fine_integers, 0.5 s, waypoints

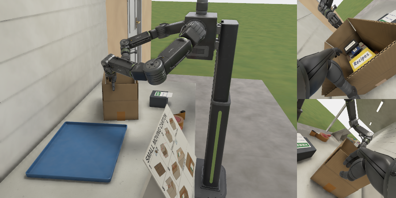R 516 -80 215, -12 32 -94, -31 89 34, 19, tips 13 23 104, 17 56 105, 4 55 105, -10 56 102, -23 58 92. L 504 224 199, 0 -1 -100, -33 95 -1, 81, tips 13 31 89, 18 -110 90, 3 -111 91, -10 -111 87, -26 -105 71. Base. Camera -16 1577 746, 21 -89 -40, -97 -23 1
51570,-8008,21463,5063,-29914,-5303,1941,1295,2347,10442,1736,5554,10520,352,5542,10528,-1050,5618,10219,-2326,5796,9162,50447,22439,19869,-5193,30981,-83,8060,1264,3114,8910,1779,-10988,8984,308,-11073,9132,-1050,-11071,8726,-2585,-10460,7058,0,0,0

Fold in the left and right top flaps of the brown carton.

48638,289,18760,5070,-29928,-5284,1953,1307,2323,10446,1734,5572,10524,356,5623,10521,-1052,5612,10222,-2299,5825,9192,52280,17098,18862,-5205,30985,-51,8060,1239,3150,8950,1777,-10992,8979,311,-11066,9145,-1046,-11074,8720,-2601,-10507,6966,7,-6,4
